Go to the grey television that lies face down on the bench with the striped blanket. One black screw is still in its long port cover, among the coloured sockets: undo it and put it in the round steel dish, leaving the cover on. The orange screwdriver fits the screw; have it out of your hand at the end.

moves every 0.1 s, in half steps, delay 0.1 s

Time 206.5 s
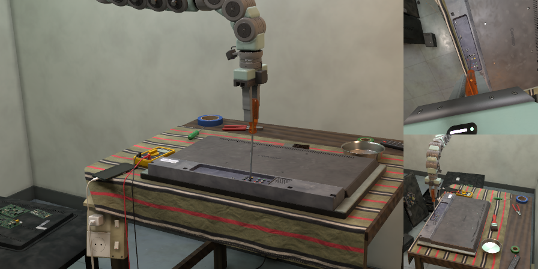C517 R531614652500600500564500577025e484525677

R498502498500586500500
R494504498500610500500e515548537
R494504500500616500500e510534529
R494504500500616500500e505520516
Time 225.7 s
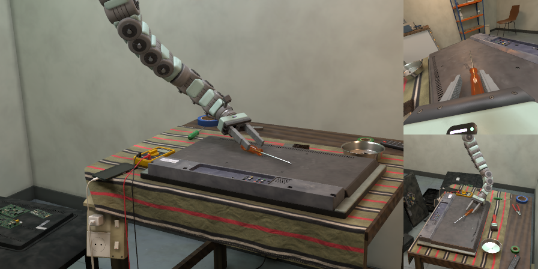C517 R540653723552541425418500443050e458589773

R493416510e446488528
R493414508
R495430508
R498454504
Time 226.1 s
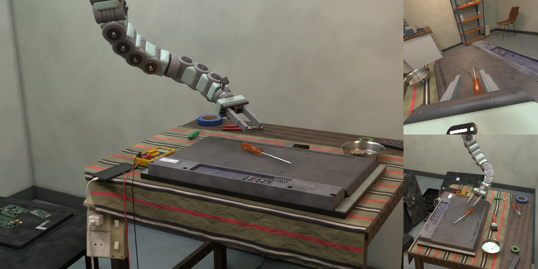C517 R538637724552541425418500443050e449586779

R500480504
hold
hold
hold
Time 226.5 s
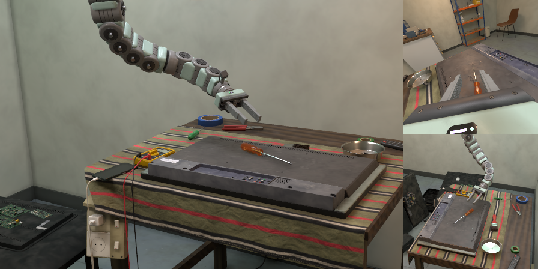C517 R538634725552541425418500443050e448585780

hold
hold
hold
hold
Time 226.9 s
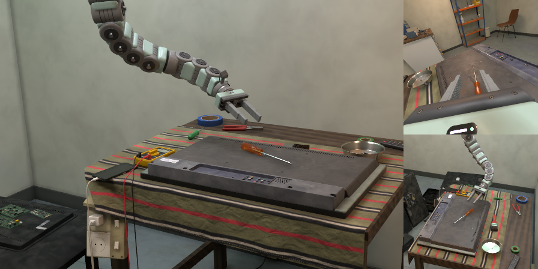C517 R538634725552540425418500443050e448585780

hold
hold
hold
hold
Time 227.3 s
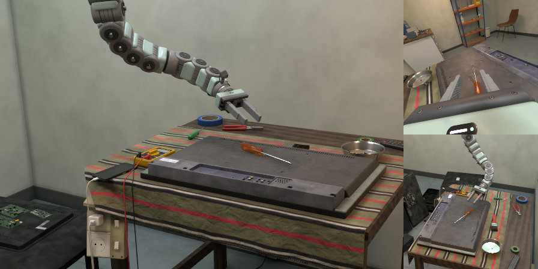C517 R538634725552540425418500443050e448585780

hold
hold
hold
hold
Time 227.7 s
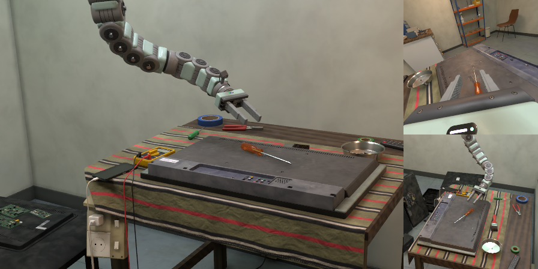C517 R538634725552540425418500443050e448585780

hold
hold
hold
hold
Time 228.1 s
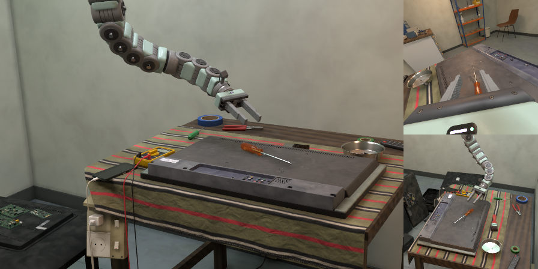C517 R538634725552540425418500443050e448585780

done
